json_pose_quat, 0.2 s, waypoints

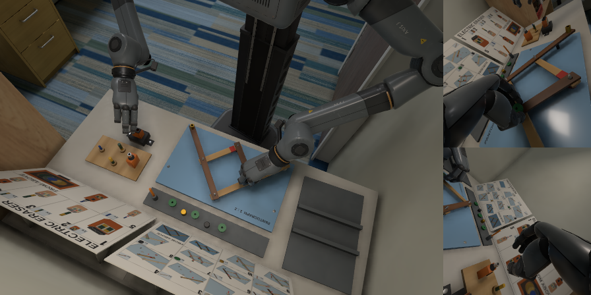R 533 -116 991, 46 11 -88, 58 72 39, 30, tips 17 23 123, 26 70 124, 6 70 124, -13 40 67. L 411 258 877, 0 1 -100, -83 56 1, 15, tips 16 -30 123, 25 -60 124, 6 -62 124, -14 -43 56. Base. Camera 752 356 1696, -40 -25 -88, -58 82 3
{"right": {"position": [0.533, -0.116, 0.991], "rotation": [0.204, 0.351, 0.904, 0.138], "gripper": 0.030, "thumb": [0.017, 0.023, 0.123], "index": [0.026, 0.070, 0.124], "middle": [0.006, 0.070, 0.124], "ring": [-0.013, 0.040, 0.067]}, "left": {"position": [0.411, 0.258, 0.877], "rotation": [0.000, -0.469, 0.883, 0.004], "gripper": 0.015, "thumb": [0.016, -0.030, 0.123], "index": [0.025, -0.060, 0.124], "middle": [0.006, -0.062, 0.124], "ring": [-0.014, -0.043, 0.056]}, "base": [0.000, 0.000, 0.000]}

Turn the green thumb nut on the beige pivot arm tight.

{"right": {"position": [0.533, -0.116, 0.990], "rotation": [0.202, 0.352, 0.903, 0.141], "gripper": 0.031, "middle": [0.006, 0.071, 0.124]}, "left": {"position": [0.413, 0.260, 0.877], "rotation": [0.001, -0.269, 0.963, 0.004], "gripper": 0.000, "thumb": [0.019, -0.053, 0.115], "index": [0.024, -0.050, 0.121], "middle": [0.006, -0.052, 0.120], "ring": [-0.013, -0.043, 0.056]}}
